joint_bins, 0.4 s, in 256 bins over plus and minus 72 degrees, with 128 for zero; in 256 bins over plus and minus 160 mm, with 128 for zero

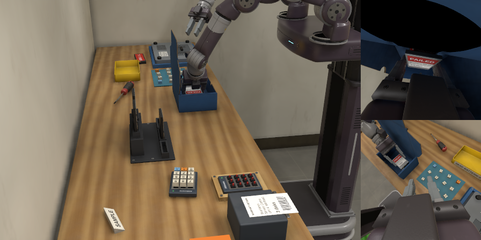R joints 35 27 34 89 -111 -53 39, 490 -283 1036, 47 59 -66, 78 -62 0, 34. L joints -9 60 31 58 63 43 48, 521 -20 861, 0 -62 -79, 100 2 -1, 69. Torso joints 790. Base. Camera 715 1567 1496, -8 -90 -44, -100 10 -2

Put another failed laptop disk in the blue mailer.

128 128 128 128 128 128 128 92 128 131 127 126 128 128 128 224 128 128 128 128
